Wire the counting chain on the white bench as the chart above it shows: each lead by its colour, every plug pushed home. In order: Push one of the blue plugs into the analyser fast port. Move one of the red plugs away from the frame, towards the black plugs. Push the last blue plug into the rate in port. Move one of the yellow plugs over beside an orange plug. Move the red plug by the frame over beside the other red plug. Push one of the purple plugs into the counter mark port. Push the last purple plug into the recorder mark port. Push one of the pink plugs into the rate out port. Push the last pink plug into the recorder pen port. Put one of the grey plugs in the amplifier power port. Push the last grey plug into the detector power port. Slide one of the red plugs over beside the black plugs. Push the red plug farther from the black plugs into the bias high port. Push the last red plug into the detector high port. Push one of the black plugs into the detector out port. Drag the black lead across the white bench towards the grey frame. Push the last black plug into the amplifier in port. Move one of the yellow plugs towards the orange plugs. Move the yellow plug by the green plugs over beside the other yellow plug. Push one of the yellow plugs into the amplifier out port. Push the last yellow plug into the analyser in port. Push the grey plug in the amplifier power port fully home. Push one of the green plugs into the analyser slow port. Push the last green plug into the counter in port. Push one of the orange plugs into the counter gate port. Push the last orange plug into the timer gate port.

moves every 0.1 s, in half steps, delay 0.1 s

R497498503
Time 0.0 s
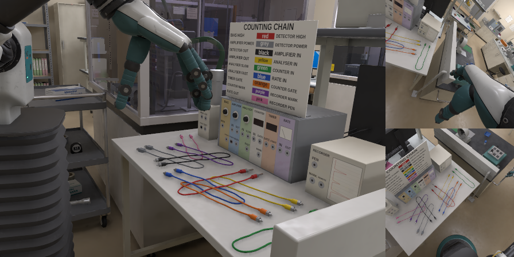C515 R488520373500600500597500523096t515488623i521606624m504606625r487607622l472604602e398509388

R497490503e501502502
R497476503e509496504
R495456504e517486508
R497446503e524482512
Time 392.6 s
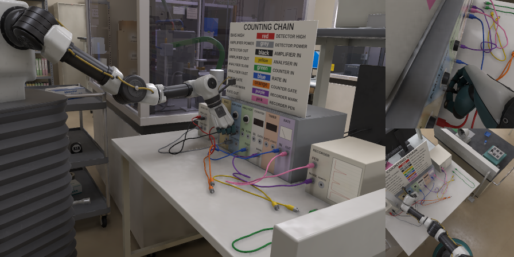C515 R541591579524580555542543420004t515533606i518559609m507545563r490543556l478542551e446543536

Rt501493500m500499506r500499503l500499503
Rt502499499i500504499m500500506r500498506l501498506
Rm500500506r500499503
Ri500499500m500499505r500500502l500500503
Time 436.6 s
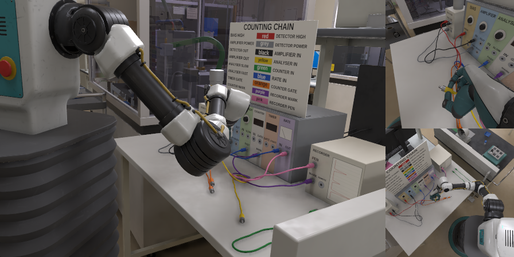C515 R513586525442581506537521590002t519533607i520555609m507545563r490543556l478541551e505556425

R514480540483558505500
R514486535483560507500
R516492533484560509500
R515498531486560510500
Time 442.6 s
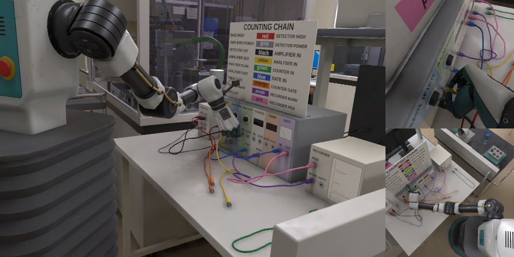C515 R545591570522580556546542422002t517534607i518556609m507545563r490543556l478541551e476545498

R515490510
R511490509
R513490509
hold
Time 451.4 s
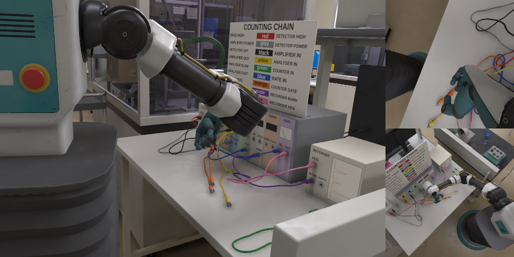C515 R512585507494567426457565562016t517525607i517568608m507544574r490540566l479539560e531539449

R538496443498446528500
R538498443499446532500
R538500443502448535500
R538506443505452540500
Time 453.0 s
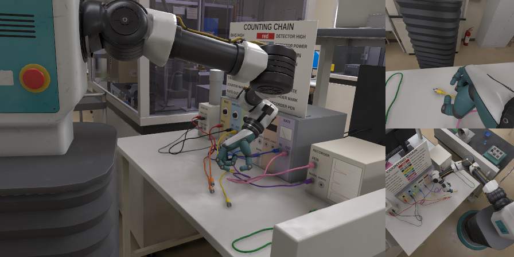C515 R534593478503585447400500495016t517525607i517568608m507544574r490540566l479539560e544513440

hold
hold
R495496497
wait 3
R483502492
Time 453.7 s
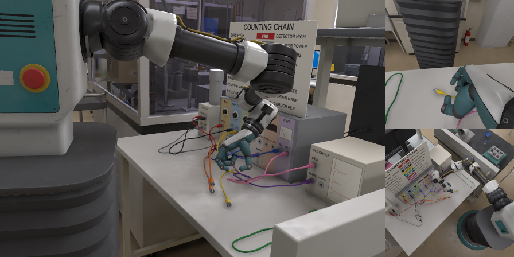C515 R534593477503585447400500495016t517525607i517568608m507544574r490540566l479539560e544513440

R467510487
R458524483
R460540483
R473560487
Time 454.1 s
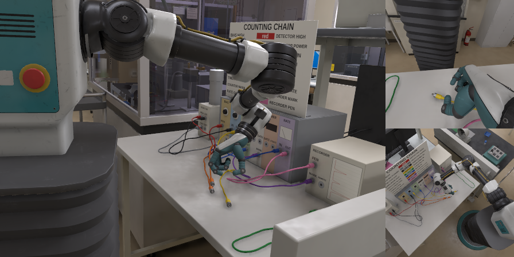C515 R528597475503585447400500495016t517525607i517568608m507544574r490540566l479539560e544513440

R488568489
R502556479
R513536467500500500500
R516524468
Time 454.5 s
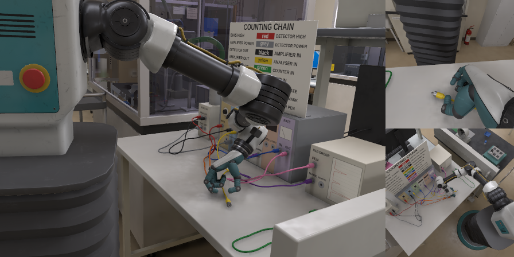C515 R527609471503585447400500495016t517525607i517568608m507544574r490540566l479539560e540529434

R508522477
R502520487
R499514496
R498506501
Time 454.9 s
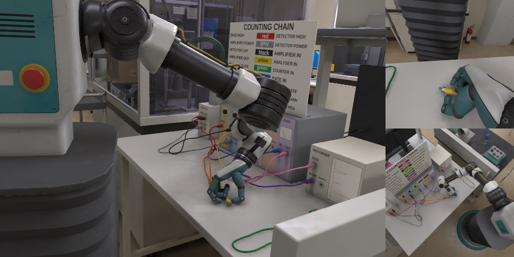C515 R529614467502585447400500495016t517525607i517568608m507544574r490540566l479539560e539531432

hold
Ri500501500
Rt499505500i500495500
hold
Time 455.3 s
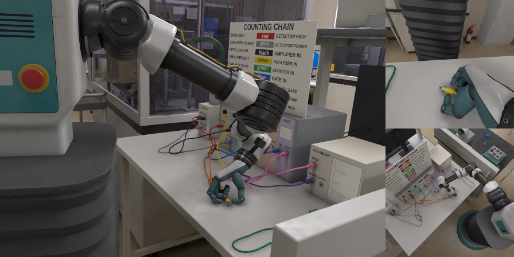C515 R529614467503585447400500495016t518525607i517568607m507544574r490540566l479539560e538532432

hold
Rt499503500i500495500
hold
Rt499502500i500495500
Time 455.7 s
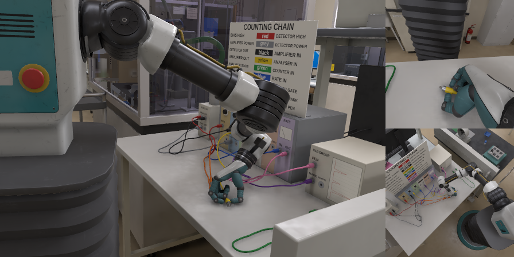C515 R529614467503585447400500495008t518530606i518562607m507544574r490540566l479539560e538532432

Rt499503500i500496500
Rt499503500i500496500
Rt499501500i500500501
Rt500506498i501494498m500500499r500500499l500501499
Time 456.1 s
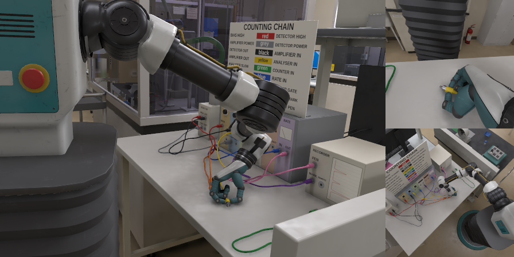C515 R529614467503585447400500495004t518532606i518558608m507544574r490540566l479539560e538532432

Rt500512494i502489494m500500497r500500497l501500497
Rt501517492i503485491l501500497
Rt501516492i503485491m500500497r500500497l501501497
Rm500500497r500500497l501501497
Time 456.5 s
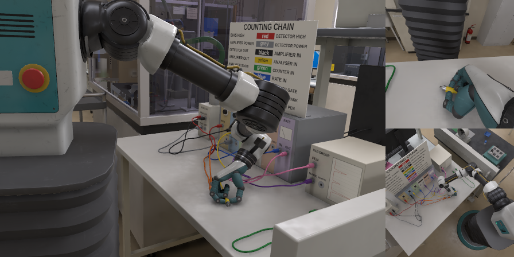C515 R528614467502585447400500495001t518534606i519557607m507544571r490540563l479539557e538533432

Rm500500497r500500497
Rm500500497r500500497l500500498
hold
Rm500500497r500501497l500500498
hold
Rm500500497l500501498
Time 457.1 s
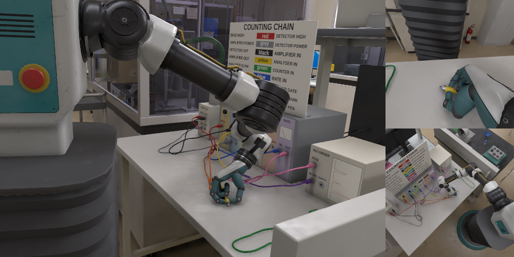C515 R529614468502585447400500495001t518534606i519557607m507544566r490540558l479540553e538533432

R498496501
R498492501t501513493i502486492m500501498r499501499
R496482509i502487492l500501499
R496470522t501509496i501490495m500501499
R496460537t501505498i500494497r500501499
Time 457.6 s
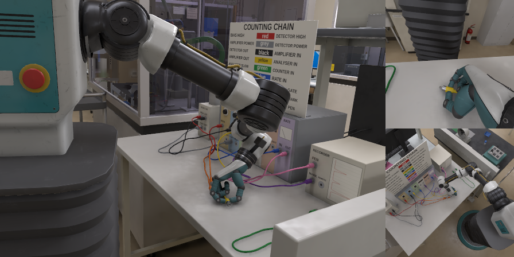C515 R529613468502585447400500495002t518534606i520557608m507545563r490541557l478541551e539532432

R496452549499500498500r500502499
R494448558496504493500
R492452559494510487500
R488458551489518478500
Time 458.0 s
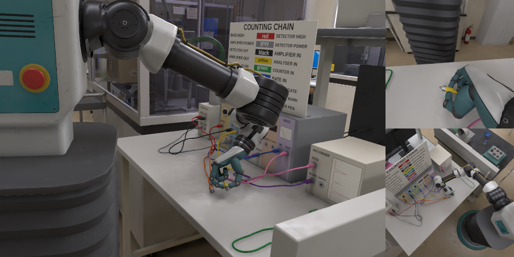C515 R528605477504584446400502496002t518534607i519557608m507545563r490543556l478542551e538531437

R486464546487526468500
R485468540486532460500
R485472536488536458500
R485470534487540456500
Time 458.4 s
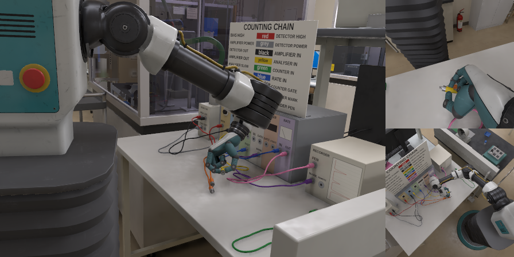C515 R526598487510578438403522511002t518534607i519557608m507545563r490543556l478542551e537533441

R486470531488542458500
R489468532490544459500
R491468532493546460500
R492468531495546462500
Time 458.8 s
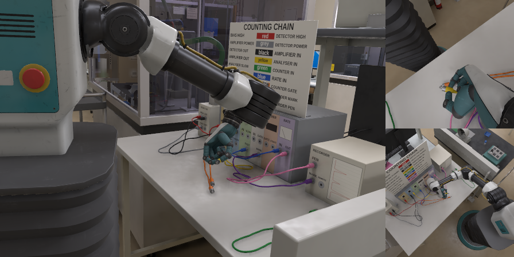C515 R524592493513569428421551534002t518534607i519557608m507545563r490543556l478542551e536533443

R494468529495548462500
R498470530496550466500
R499472532499552467500
R501476531499554469500
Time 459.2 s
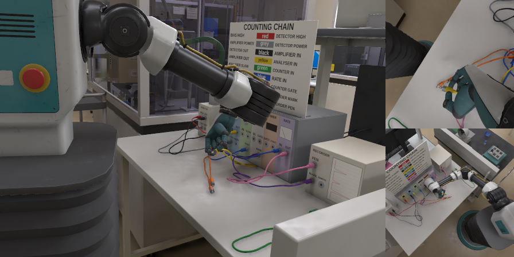C515 R523586500505564423452569554002t518534607i519557608m507545563r490543556l478542551e536532445

R501478533502554472500
R503482532503554474500
R504484534503556476500
R502488535504556478500
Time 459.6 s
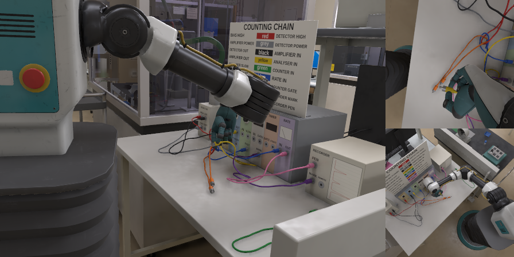C515 R523582507488565425490575566002t518534607i519557608m507545563r490543556l478542551e536531447

R502490537506558477500
R500494529506546484500
hold
R499498502501506498500
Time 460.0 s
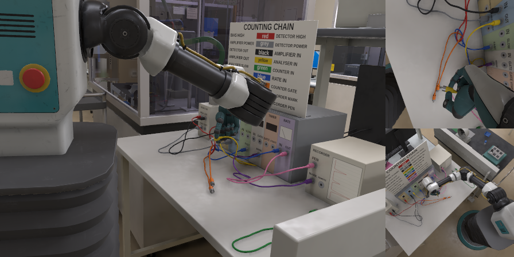C515 R523581514471570435525571565002t518534607i519557608m507545563r490543556l478542551e535533448

R499496498
hold
hold
R500498513502522491500
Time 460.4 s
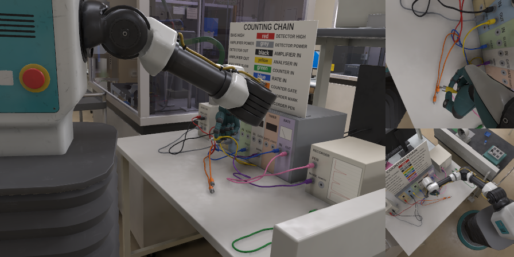C515 R523581515470571436528571565002t518534607i519557608m507545563r490543556l478542551e535533448

R500498529506544484500
R499500538509556481500
R498500536511556480500t501506496
R497500534513556480500t501505497
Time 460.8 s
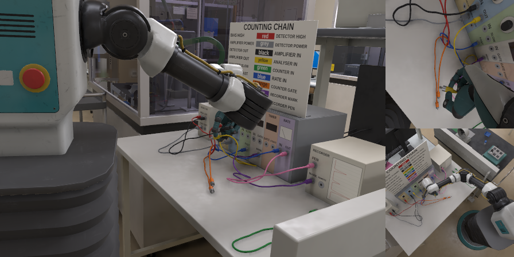C515 R523581520462576447549565558002t518534607i519557608m507545563r490543556l478542551e532536450

R497500534515556481500
R497500534515556481500
R497498532516556483500
R497496532516556483500
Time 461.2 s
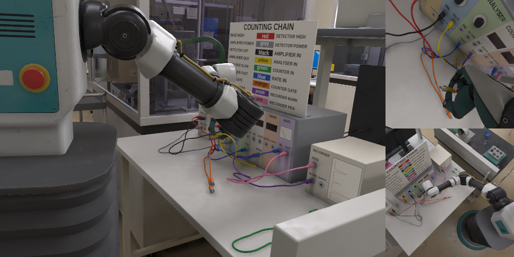C515 R523582528456585471576552538002t518534606i519557608m507545563r490543556l478542551e527542452

R501496531518556482500
R503496530518556484500t501506497
R506496529519556486500t500505497
R508496529519556488500
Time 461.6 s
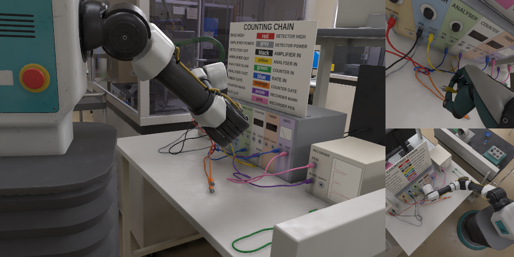C515 R524582536460592499591540510002t518534606i519557608m507545563r490543556l478542551e520549455

R510496528521556488500
R514498527521558488500t501505497
R517498528520558490500
R521502529521556492500
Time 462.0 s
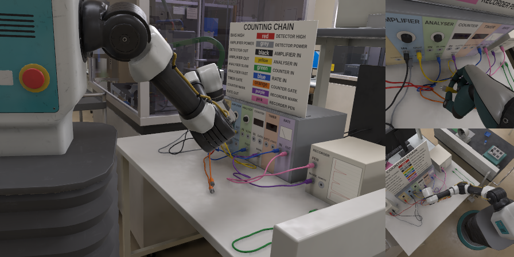C515 R527582543473593526592533478002t518534606i519557608m507545563r490543556l478542551e512555459

R523504531521556492500
R525510530521558492500
R525512530521558492500t501506497
R527516530521558492500t500505497
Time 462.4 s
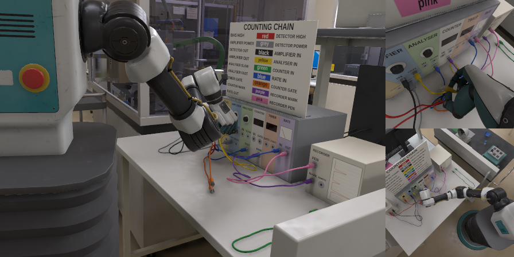C515 R533584550493589546578534448002t518534606i519557608m507545563r490543556l478542551e504556465

R527518530521556492500t501507497i501493497
R524520526521550492500t501508496i501492496
R518518520517542493500t501509495i501491495
R512512513511530495500t501510494i501489494
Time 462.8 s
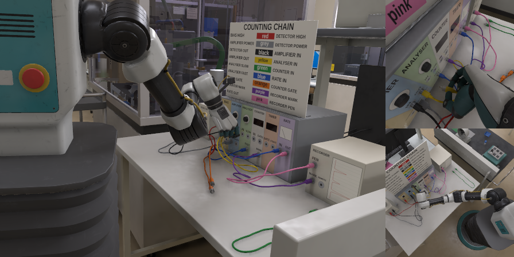C515 R540588557517581556555539426002t518534606i519557608m507545563r490543556l478542551e497555473

R504506507507520496500t501509495i502491495
R501500502505510496500t500505498i501494497
hold
hold
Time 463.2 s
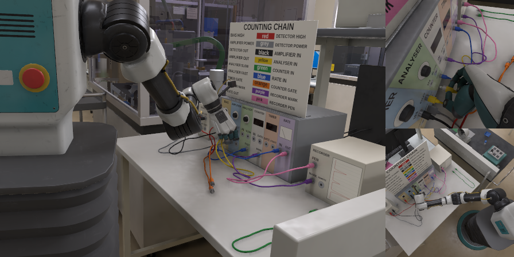C515 R542590560529577557544542421002t518534606i519557608m507545563r490543556l478542551e493554477

hold
R509500504497502503500
R519504507495504506500
R523502508
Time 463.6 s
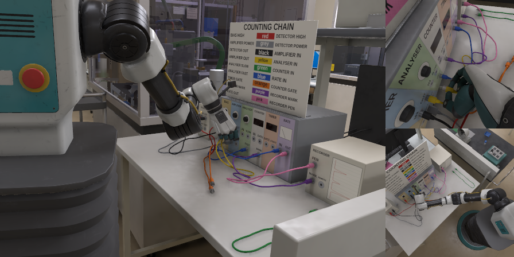C515 R542590560529577556543542420002t518534606i518557608m507545563r490543556l478542551e493553478

R518498505
R511494503501500502500
R507494502
R504496501
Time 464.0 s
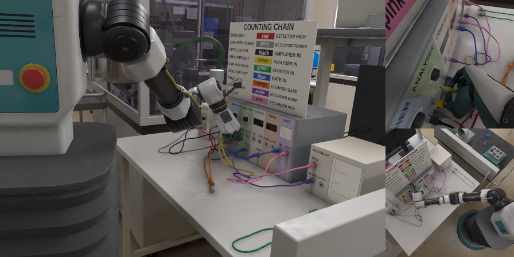C515 R546591562528579555541542419002t518534606i518557608m507545563r490543556l478542551e494549481

R504496501
R504494501
R504494501
R506494500t501506497
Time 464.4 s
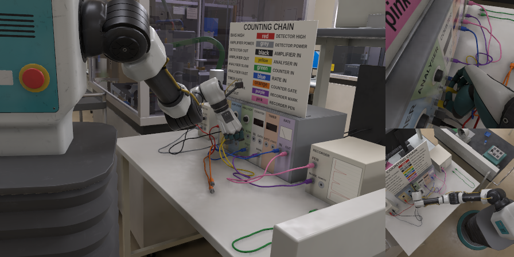C515 R548591563527579555541542419002t517534606i518557608m507545563r490543556l478542551e494548483

R507496502t501507496i501492496
Rt502508496i502491495
Rt502509495i502490494
Rt502510495i502489494
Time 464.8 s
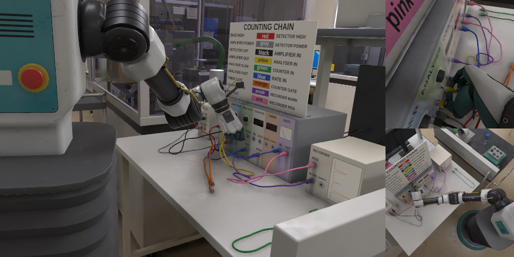C515 R548591563527579555541542419002t517534606i518557608m507545563r490543556l478542551e494547483

Rt502511494i502488493
hold
R504494501t503517490i503483489
R505492503t503519489i501480487
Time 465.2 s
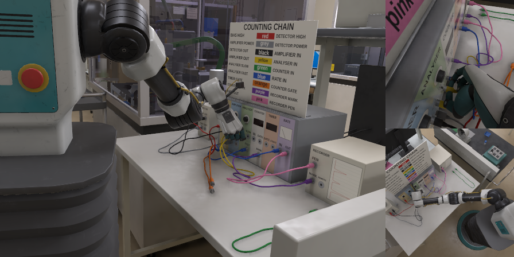C515 R548592563527579555541542419002t517534606i521557608m507545563r490543556l478542551e494547483

R507490504t504520488i502479486
R508492506
R510490505
R512490505
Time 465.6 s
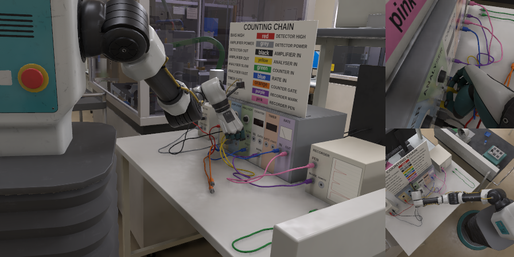C515 R549591563527579555541542419001t516535605i518557608m507545563r490543556l478542551e494546484

R514490506
R515490508
R513490509
R512490507
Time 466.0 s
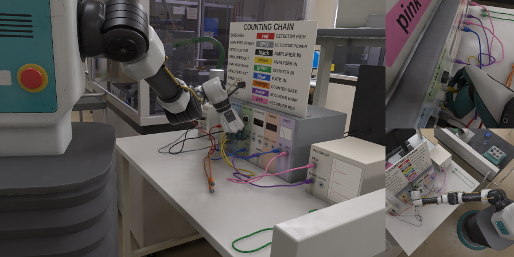C515 R550591564527579555541542419001t516535605i518557608m507545563r490543556l478542551e494544486

R513490509
hold
hold
R502494501
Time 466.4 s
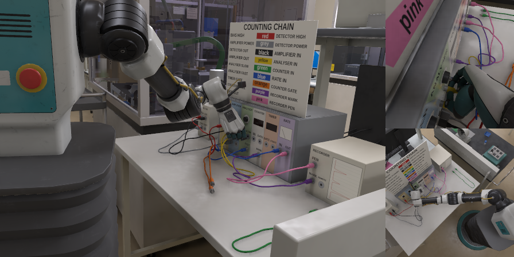C515 R550591564527579554541542419001t515535605i518557608m507545563r490543556l478542551e494544486

R497496497500498500500t504515492i504484490
R494496495t501505497i501494497
R497496497t499499500i500501500
Rt499497500i500503500
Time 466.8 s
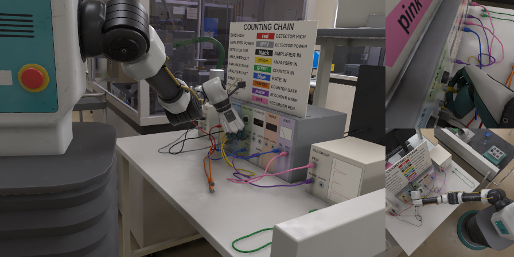C515 R550591564527579555541542419001t516535606i518557608m507545563r490543556l478542551e494545485

Rt499495500i499504500
Rt501492501i499508500m500499505r500498504l500498504
Rt502493501m500498507r500499504l500499503
Rt502498501i500504500m500499508r500498507l501498506
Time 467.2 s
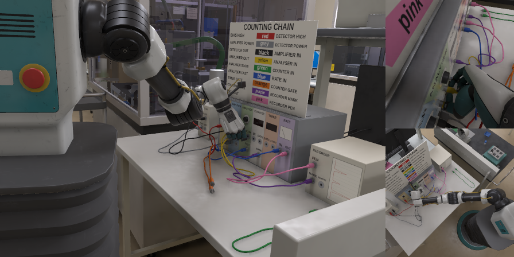C515 R550591564527580554541542419009t515529606i518563608m507545564r490543557l478541552e494545485

Rm500500506r500499504
Ri500499500m500500504r500500503l500500503
Rm499500503r500500502l500500502
Rr500500502
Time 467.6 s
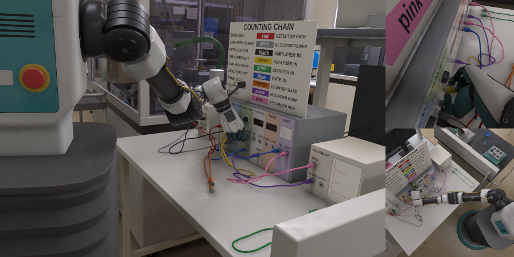C515 R550591564527579555541542419012t517527607i517566608m507543573r490541563l478539557e494545485

Rr500500502
Rr500500502l501500501
R497496497m500500502r500499501
R496492495
R490486488500502500500t500499500i500501500
R484478480
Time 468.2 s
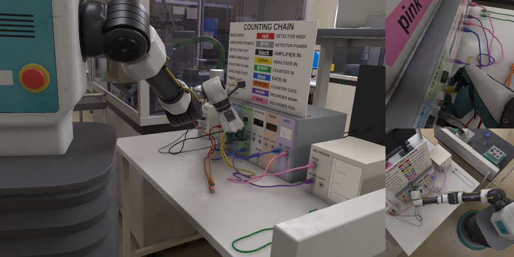C515 R549590563526580555541542419012t517528607i517566608m506543575r490540566l479539559e494546485

R475470472499500498500m500501500
R465460464499496496500m500500499
R454458463495492489500
R448460465492488479500
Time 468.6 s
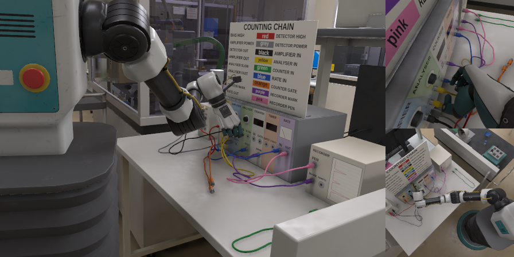C515 R544585558527579554543540419013t517527607i517567608m506543575r490540566l479539559e496551479

R442468471487484468500
R441476477482478459500
R435486484478474452500
R433492484475474451500
